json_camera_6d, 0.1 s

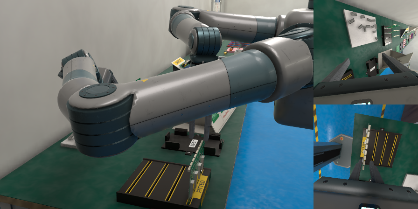R 118 84 910, -2 95 30, -95 -11 29, 30. L -139 27 1037, 22 47 86, 23 -88 43, 128. Base. Camera 516, 1 -95 -30
{"right": {"position": [0.118, 0.084, 0.910], "rotation": [-0.313, 0.284, -0.907, -0.950, -0.113, 0.292], "gripper": 0.030}, "left": {"position": [-0.139, 0.027, 1.037], "rotation": [-0.950, -0.100, 0.296, 0.225, -0.877, 0.425], "gripper": 0.128}, "base": [0.000, 0.000, 0.000]}

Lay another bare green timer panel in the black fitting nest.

{"right": {"position": [0.102, 0.047, 0.966], "rotation": [-0.314, 0.291, -0.904, -0.950, -0.101, 0.297], "gripper": 0.030}, "left": {"position": [-0.139, 0.027, 1.038], "rotation": [-0.950, -0.100, 0.296, 0.225, -0.876, 0.427], "gripper": 0.128}, "base": [0.000, 0.000, 0.000]}
